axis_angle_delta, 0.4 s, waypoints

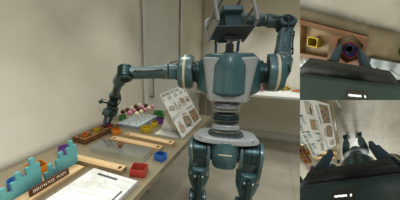R 288 2 501, 0 0 -100, 0 -100 0, 110. L 175 761 45, 9 37 -93, 97 -22 0, 46. Base. Camera -1171 66 527, 94 27 -21, 27 -96 -2

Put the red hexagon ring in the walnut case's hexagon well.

right position: 0.0 0.0 0.0
left position: 0.0 0.0 0.0; gripper: 6.1
base: 0.0 0.0 0.0
